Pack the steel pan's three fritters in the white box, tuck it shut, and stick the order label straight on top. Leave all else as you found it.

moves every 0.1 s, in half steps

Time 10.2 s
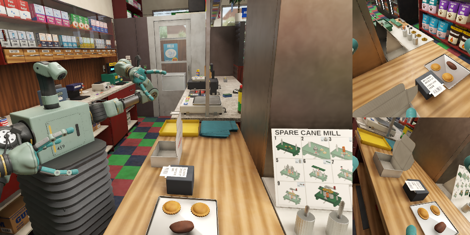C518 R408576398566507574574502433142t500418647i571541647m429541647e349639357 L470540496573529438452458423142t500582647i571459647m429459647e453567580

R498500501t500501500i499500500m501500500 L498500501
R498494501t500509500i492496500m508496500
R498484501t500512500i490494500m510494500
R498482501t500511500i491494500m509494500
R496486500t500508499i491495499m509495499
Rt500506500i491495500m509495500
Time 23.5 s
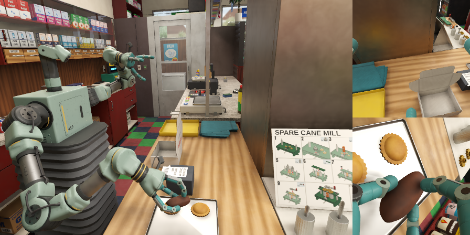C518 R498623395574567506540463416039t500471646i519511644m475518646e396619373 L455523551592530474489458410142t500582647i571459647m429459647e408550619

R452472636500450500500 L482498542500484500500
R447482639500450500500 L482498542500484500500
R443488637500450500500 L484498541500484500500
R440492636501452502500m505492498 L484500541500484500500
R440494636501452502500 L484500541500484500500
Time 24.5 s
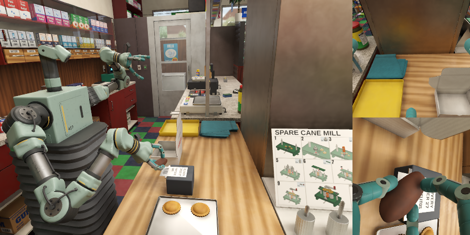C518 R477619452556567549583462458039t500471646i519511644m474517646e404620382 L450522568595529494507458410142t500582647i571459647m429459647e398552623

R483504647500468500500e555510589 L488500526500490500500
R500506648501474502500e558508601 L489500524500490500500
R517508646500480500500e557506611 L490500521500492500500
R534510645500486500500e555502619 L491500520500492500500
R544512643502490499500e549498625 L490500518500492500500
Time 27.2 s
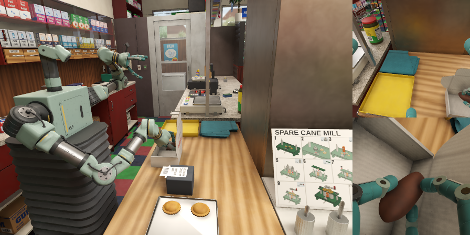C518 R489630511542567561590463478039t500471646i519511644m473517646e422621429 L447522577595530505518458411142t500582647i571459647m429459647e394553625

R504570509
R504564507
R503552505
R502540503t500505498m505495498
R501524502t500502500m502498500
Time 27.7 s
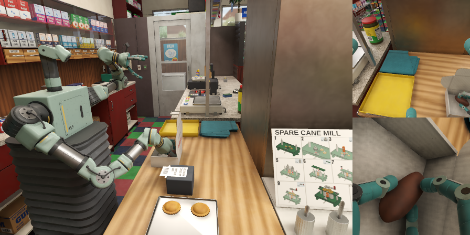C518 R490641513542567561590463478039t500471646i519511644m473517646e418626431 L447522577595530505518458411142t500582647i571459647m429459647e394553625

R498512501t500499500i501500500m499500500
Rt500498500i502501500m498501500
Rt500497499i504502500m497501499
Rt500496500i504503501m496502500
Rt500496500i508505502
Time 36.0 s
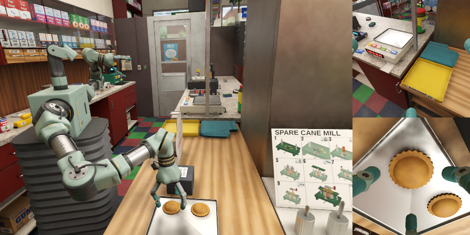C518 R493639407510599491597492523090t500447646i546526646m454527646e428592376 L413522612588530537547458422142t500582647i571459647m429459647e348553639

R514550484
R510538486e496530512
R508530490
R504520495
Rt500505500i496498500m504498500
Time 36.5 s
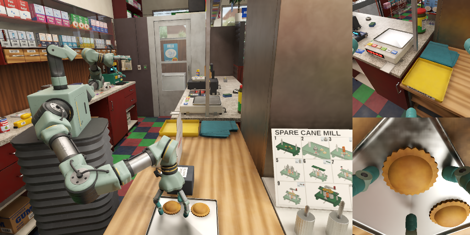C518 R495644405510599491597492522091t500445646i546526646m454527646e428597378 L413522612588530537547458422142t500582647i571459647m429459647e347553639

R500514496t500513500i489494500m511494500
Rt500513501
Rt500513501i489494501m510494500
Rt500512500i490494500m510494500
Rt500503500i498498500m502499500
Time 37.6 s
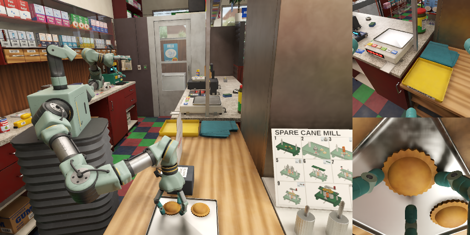C518 R495644405509599491597493523065t500452646i535522646m472516646e428597378 L413522612588530537547458422142t500582647i571459647m429459647e347553639

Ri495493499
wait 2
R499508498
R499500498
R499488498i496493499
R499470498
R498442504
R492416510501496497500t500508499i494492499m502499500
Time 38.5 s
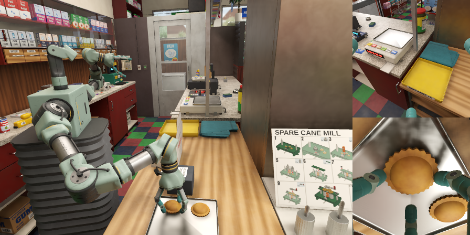C518 R495641405510599491597492523063t500455647i536521646m472516646e429595377 L413522612588530537547458422142t500582647i571459647m429459647e348553639

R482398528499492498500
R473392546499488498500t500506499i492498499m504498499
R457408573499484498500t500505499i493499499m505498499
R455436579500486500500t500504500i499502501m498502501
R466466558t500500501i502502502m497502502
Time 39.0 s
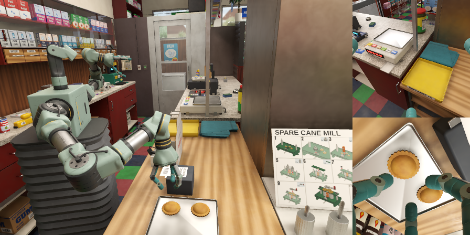C518 R490622415513599491595491530045t500466645i526515645m476514645e432583375 L413522612588530537547458422142t500582647i571459647m429459647e347553639

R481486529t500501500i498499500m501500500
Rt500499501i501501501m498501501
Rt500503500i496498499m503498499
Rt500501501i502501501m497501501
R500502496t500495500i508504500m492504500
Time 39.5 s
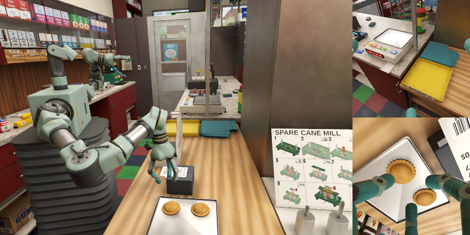C518 R488620419512599491594491532046t500467646i526515646m474515646e433582376 L413522612588530537547458422142t500582647i571459647m429459647e347553639

R502514484500496500500t500485500i516509500m484509500
R507528470500494500500t500481500i518511500m482511500
R508540457500492500500
R510546449500490500500
R509544451500490500500
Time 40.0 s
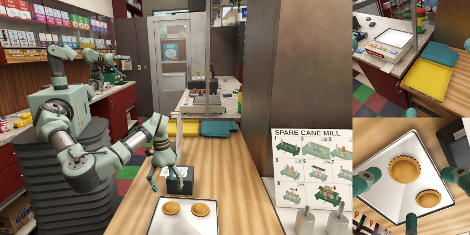C518 R489626413512599492593492535088t500448647i545526646m455526647e430585374 L413522612588530537547458422142t500582647i571459647m429459647e347553639

R507536460500492500500
R504522476m499500500
R501512487
hold
hold
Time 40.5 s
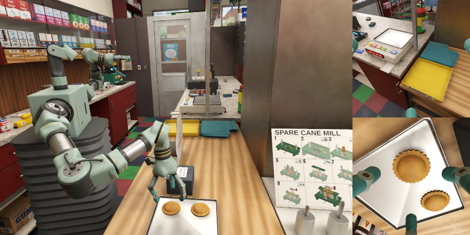C518 R490631408512599492592492539090t500447647i546527646m454527646e427588373 L413522612588530537547458422142t500582647i571459647m429459647e347553639

hold
R504516495
R509534492
R517552489e498540516
R520558487
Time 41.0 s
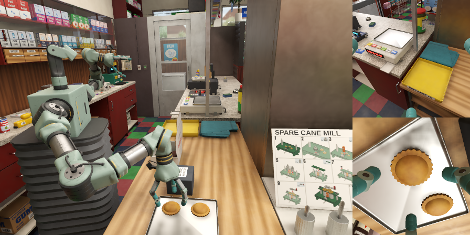C518 R492636407512599492592492539090t500447647i546527646m454527646e427591374 L413522612588530537547458422142t500582647i571459647m429459647e347553639

R519556488
R516548488
R512538490
R509530492
R505520497
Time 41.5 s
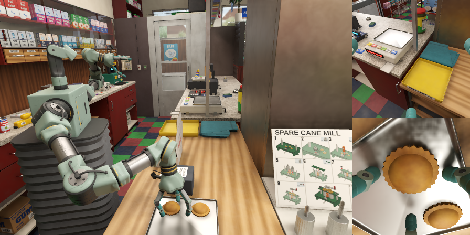C518 R495644405512599492592492538090t500446646i546527646m454527646e427597377 L413522612588530537547458422142t500582647i571459647m429459647e347553639

hold
Rt500509500i493496500m507496500
Rt500512500i489494500m511494500
hold
R499510498t500512500i490494500m510494500
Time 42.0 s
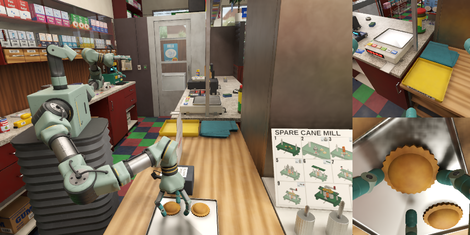C518 R496644405511599492592493539073t500452646i538523646m463521647e428597377 L413522612588530537547458422142t500582647i571459647m429459647e347553639

Rt500501500i500499500m501500500
Rt500504500i496496500m503498499
Rt500505499i495495499m503498499
Rt500507500i494495499m505497499
hold
Rt500508500
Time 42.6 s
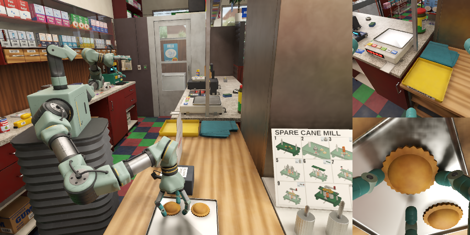C518 R496644405511599492592493539067t500453646i536522646m469518646e428597377 L413522612588530537547458422142t500582647i571459647m429459647e347553639

hold
Ri494494499m502499499
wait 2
R499504498
R499496498t500508499i495493499
R499484498
R498466501
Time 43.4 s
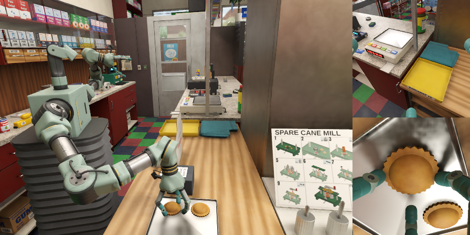C518 R496643404511599492592492539063t500455646i535522646m471517645e428597377 L413522612588530537547458422142t500582647i571459647m429459647e347553639

R496438505502498499500
R491416513t500507500i494493499
R482398528502494499500
R471394547499492498500
R455410574499490498500
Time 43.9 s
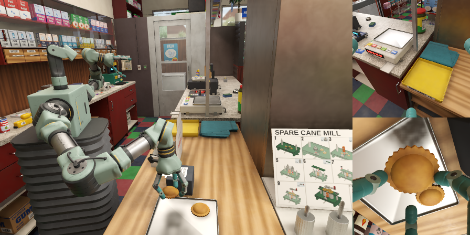C518 R493626410513599493591491542062t500457647i536522647m471517645e430588375 L413522612588530537547458422142t500582647i571459647m429459647e347553639

R444432598499490498500e529456512
R435458613500488500500e532470520
R431472623500488500500e538478530
R431484625500488500500e545480540
R432490627500488500500e551482550
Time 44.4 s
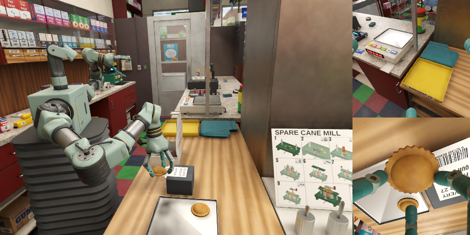C518 R481618433514599493587491549062t500457647i536522647m471517645e436581379 L413522612588530537547458422142t500582647i571459647m429459647e348553639

R438496630500488500500e559482562
R447498632500488500500e565488579
R458502634500488500500
R467504638500488500500
R483508640500490500500
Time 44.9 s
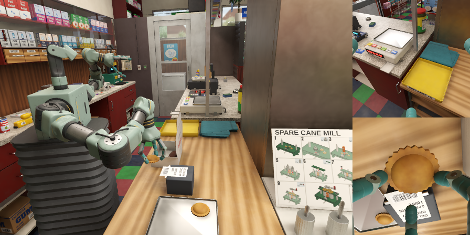C518 R472619460515599494583491556062t500457647i536522647m471517645e449578394 L413522612588530537547458422142t500582647i571459647m429459647e347553639

R495510641500490500500e562502629
R511514640502492499500e551516636
R524518637502492499500e540526633
R529520626501494497500e530526624
R527518613e521522617
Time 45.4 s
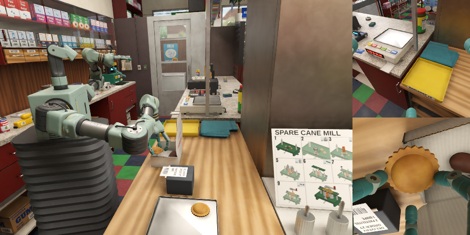C518 R475622487516599494580491560062t500457647i536522647m471517645e459580420 L413522612588530537547458422142t500582647i571459647m429459647e347553639

R524514594501496497500e512520597
R519510574e506518577
R510506546
R505504523502498499500
hold
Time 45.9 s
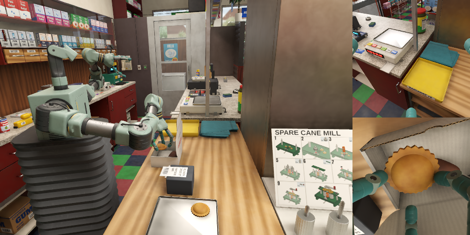C518 R479624499517598494579490561062t500457647i536522647m471517645e461583435 L413522612588530537547458422142t500582647i571459647m429459647e348553639

hold
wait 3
R498498497
R497498495
hold
hold
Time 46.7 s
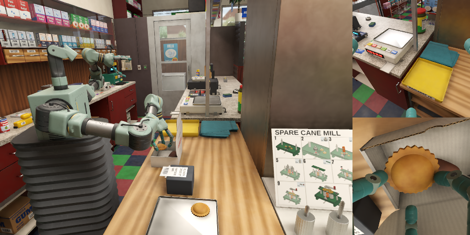C518 R479624499517598495578490561062t500457647i536522647m471517645e461583435 L413522612588530537547458422142t500582647i571459647m429459647e348553639

hold
hold
R499522498
R499544498
R499568498
R499576498e476576503
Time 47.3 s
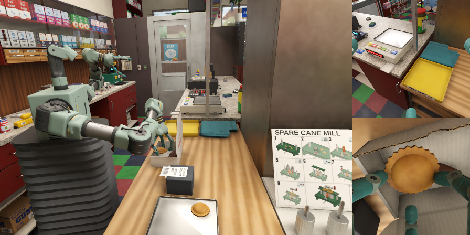C518 R479631499517598495578490561062t500457647i536522647m471517645e460588435 L413522612588530537547458422142t500582647i571459647m429459647e348553639

R498574497e474574505
R498566497e474568505
R498554497
R497542499500500500500t500504499i495495499
R497526499t500501500i498498500
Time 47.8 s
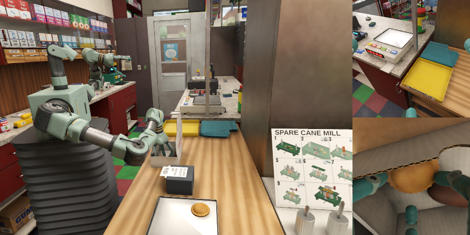C518 R479642499516598495578490561062t500457647i536522647m471517645e455600435 L413522612588530537547458422142t500582647i571459647m429459647e347553639

R499514498t500499500i501500500m499500500
Rt500498500i502501500m498501500
Rt500496500i503502500m496502500
Rt500496500i504502500m496503500
Rt500496500i502501500m497502500
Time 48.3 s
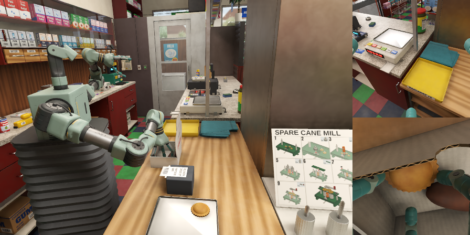C518 R479644499516599494578491561070t500453647i539524647m468519645e455601435 L413522612588530537547458422142t500582647i571459647m429459647e347553639

hold
Rt500498500
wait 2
R499472498
R498444497
R494406487t500501500m498501501e531418485
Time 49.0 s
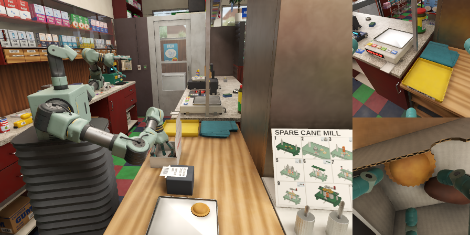C518 R479639499517598495578490561073t500451647i539524647m467519645e456599435 L413522612588530537547458422142t500582647i571459647m429459647e347553639

R489388472500496500500t500498500i504502500m491505501e531402471
R478392440500492500500t500496500i507503500m488507502
R469408411500488500500
R459432384501484502500m494504501
R455450370499482503500m497502500e474464371
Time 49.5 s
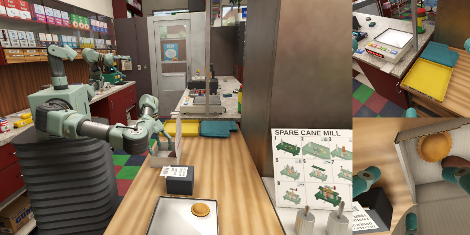C518 R474620485517598496574490567089t500447647i546527647m455526647e460581422 L413522612588530537547458422142t500582647i571459647m429459647e347553639

R455466363499480503500
R459474358499480503500
R469482356499478503500
R483490354499476503500
R512498359499472503500
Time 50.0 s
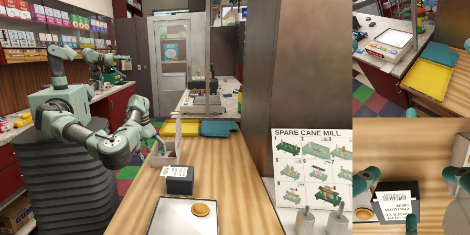C518 R468616457516599499563490577090t500447647i546527647m454527647e449579394 L413522612588530537547458422142t500582647i571459647m429459647e347553639

R541506367498468501500
R570510376498468501500
R588510386498466501500
R601508395498466501500
R607506400498466501500
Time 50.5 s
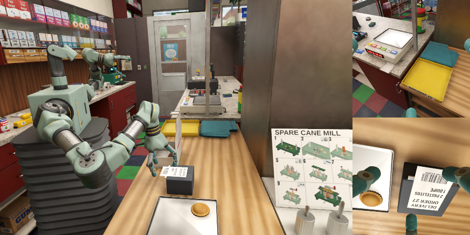C518 R483617433515599502544491590090t500447647i546527647m454527647e436585380 L413522612588530537547458422142t500582647i571459647m429459647e347553639

R612508404500466500500
R613510406500468500500
R613518409499468498500
R609526411499470498500
R602542418497472499500
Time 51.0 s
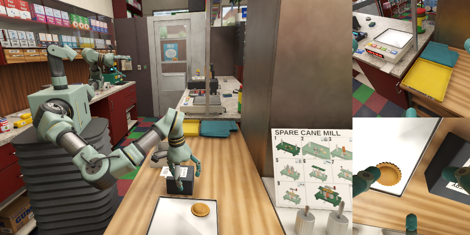C518 R506620415513599506523491597090t500447647i546527647m454527647e439591385 L413522612588530537547458422142t500582647i571459647m429459647e347553639

R589554428497476499500
R570560443497482499500
R554554458499488498500
R533538474499492498500
hold
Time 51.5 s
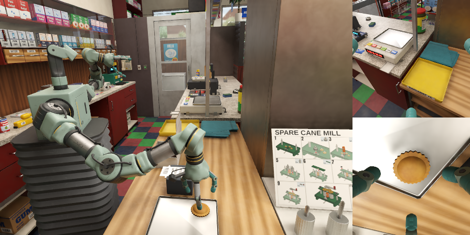C518 R518630404512599508513491599090t500447647i546527647m454527647e445595397 L413522612588530537547458422142t500582647i571459647m429459647e347553639

hold
hold
hold
hold
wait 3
R497498502
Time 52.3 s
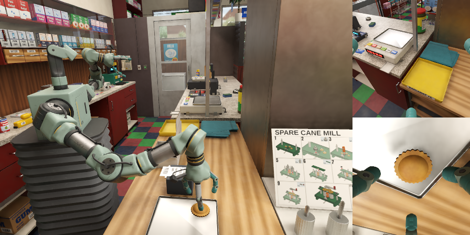C518 R519631404512599507512492599090t500447647i546527647m454527647e445596398 L413522612588530537547458422142t500582647i571459647m429459647e347553639

hold
hold
hold
R505518504
R510536508
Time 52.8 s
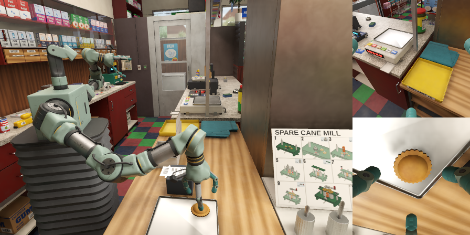C518 R519632405512599507512492599090t500447647i546527647m454527647e445596398 L413522612588530537547458422142t500582647i571459647m429459647e347553639

R518552513500498500500
R519558514
R518554513
R516548511
R513538509
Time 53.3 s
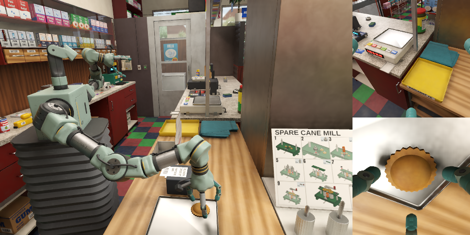C518 R523642407512599507511492599090t500447647i546527647m454527647e447599403 L413522612588530537547458422142t500582647i571459647m429459647e347553639

R510530505
R505518504
hold
Rt500504500i496498500m503498500
Rt500512500i489494500m510494500
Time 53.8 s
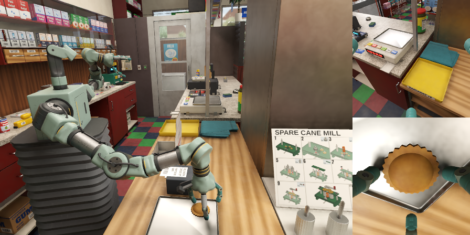C518 R524644408512599506511492599089t500447647i546526646m455526647e448598405 L413522612588530537547458422142t500582647i571459647m429459647e347553639

Rm510494500
Rt500512500i490494500m510494500
Rt500504500i498498500m510494500
Ri497497499m502498499
Rt500505499i494495499m503498499
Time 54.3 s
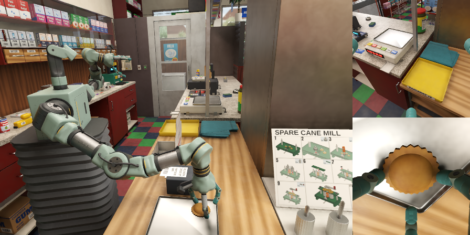C518 R524644408512599506511493599070t500453647i538523646m468519646e448598405 L413522612588530537547458422142t500582647i571459647m429459647e347553639

hold
R498510501t500508499i492494499m503498499
hold
hold
hold
R497504502 Lt500496500i496502500m504502500
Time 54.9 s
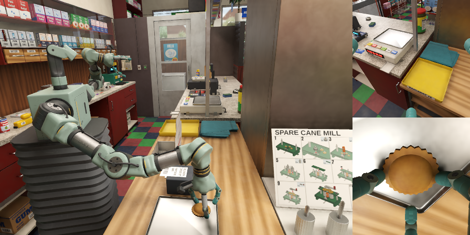C518 R524644408512599506511493599066t500453646i537523646m470517645e448598405 L413522612588530537547458422142t500582647i571459647m429459647e347553639

R497496502 Lt500488500i489506500m511506500
R497482502 Lt500488500i490506500m510506500
R496464500i496493499 Lt500490500i491506500m509506500
R492436503 Lt500494500i491506500m509506500
R485410507t500507499i495492499m502499500 Lt500495500i490506500m510506500
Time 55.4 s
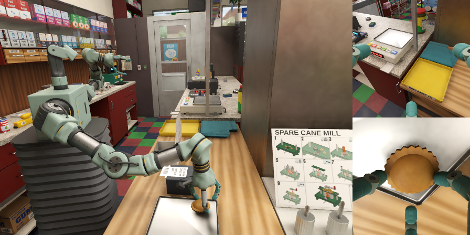C518 R524638408512599507511492599064t500456646i536522646m470517645e448597404 L413522612588530537547458422114t500567647i556468647m444468647e347553639

R467394519500502500500 Lt500495500i490505500m510505500
R447390532499504498500e483472447 Lt500494500i490505500m510505500
R418410546499506498500e463474419 Lt500493500i490505500m510505500
R393436559 Lt500492500i491505500m509505500
R376462570503504501500 Lt500491500i496502500m504502500
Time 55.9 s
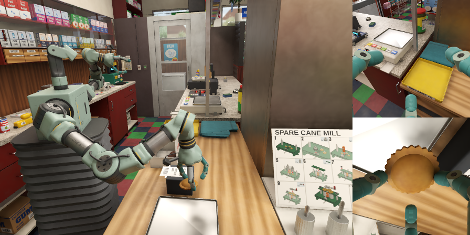C518 R511620416515599505514492599062t500457646i536522647m472516645e444592393 L413522612588530537547458422086t500556647i542476647m458476647e347553639

R368480575502504503500 Lt500491500i497502500m503502500
R365490579502504503500 Lt500491500
R367494581502504503500 Lt500501499i495503499m505503499
R369496584504504502500e477482467 Lt500492499i485509497m515509497
R374496588504506502500e492482484 Lt500497500i497502500m503502500
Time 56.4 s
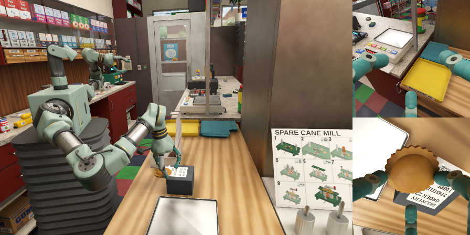C518 R486617432515599506517492598062t500457646i536522647m472516645e436588380 L413522612588530537547458422066t500547646i533481645m467481645e347553639

R385498598e512484507 Lt500487498i490506498m510506498
R397498609501506502500e533482529 Lt500501500i508496501m492495501
R425500624 Li507496501m493496501
R453504635500504500500 Lt500505501
R482508642
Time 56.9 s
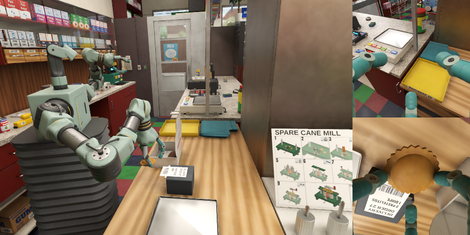C518 R470618456516599506520491597062t500457646i536522647m472516645e442585387 L413522612588530537547458422073t500545646i538478647m462478647e347553639

R500510645502502499500e576504622
R513512646502502499500e569508634
R520512646502502499500e560512642
R525512646e550512644
R526512645502502499500e538514644
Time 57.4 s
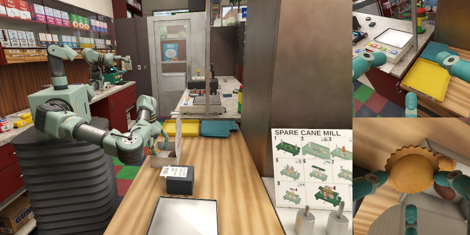C518 R473620485516599505522491597062t500457646i536522647m472516645e456585413 L413522612588530537547458422074t500545646i539478647m461477647e348553639

R528514644502502499500e527516646
R530514643502502499500e518514643
R529514634502502499500e508516638
R527512620e500516626
R522510600502502499500e493516604
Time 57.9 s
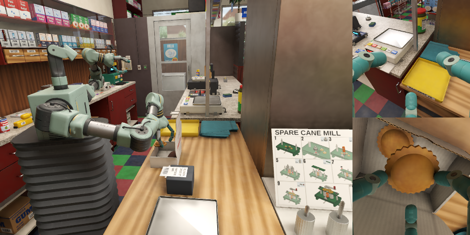C518 R479623512516599505523491597062t500457646i536522647m472516645e460588441 L413522612588530537547458422074t500545646i539478647m461477647e347553639

R516508577
R510504548
hold
hold
hold
hold
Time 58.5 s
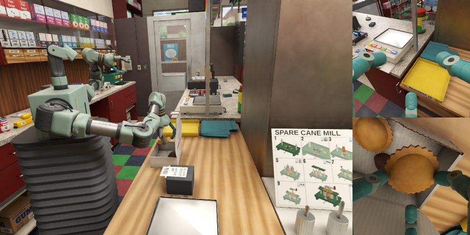C518 R481624521516599506524490597062t500457646i536522647m472516645e459589452 L413522612588530537547458422074t500545646i539478647m461477647e347553639

hold
hold
hold
R500500496
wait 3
R498520497
R500544496
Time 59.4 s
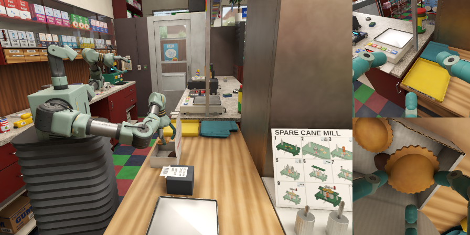C518 R481625520516598506524490597062t500457646i536522647m472516645e459590452 L413522612588530537547458422074t500545646i539478647m461477647e347553639

R500566496
R498576497e472572504
R499574498
R497566499
R499554498
